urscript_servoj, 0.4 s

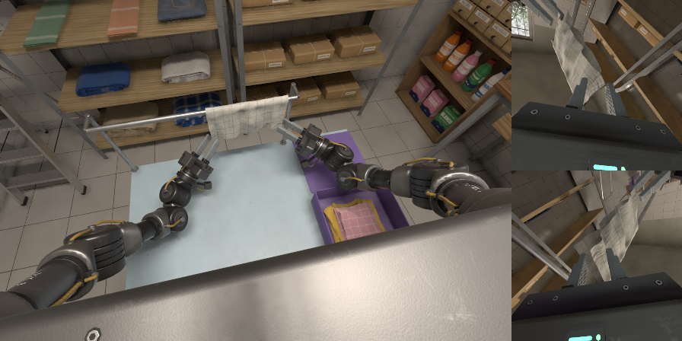R joints 35 36 -86 62 49 38 -97, 598 -210 205, 63 75 22, -78 60 18, 34. L joints 34 10 -93 42 62 31 -91, 598 29 190, 64 -69 34, 77 57 -28, 34. Torso joints 938. Base. Head -12 60. Camera 116 -14 797, 49 -10 -87, -21 -98 0
servoj([0.6024, 0.6248, -1.5066, 1.0738, 0.8562, 0.6644, -1.6987]) # right
rq_move(176) # right
servoj([0.5869, 0.1697, -1.6149, 0.7371, 1.0783, 0.5462, -1.5801]) # left
rq_move(177) # left
set_torso([0.938])
set_base([0.000, 0.000, 0.0000])
set_head([-0.2093, 1.0467])

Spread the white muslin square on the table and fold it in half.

servoj([0.6193, 0.6189, -1.5271, 1.1134, 0.8417, 0.6214, -1.7276]) # right
servoj([0.6063, 0.1618, -1.6372, 0.7710, 1.0638, 0.5019, -1.6065]) # left
set_base([0.000, 0.000, 0.0001])
set_head([-0.2115, 1.0458])
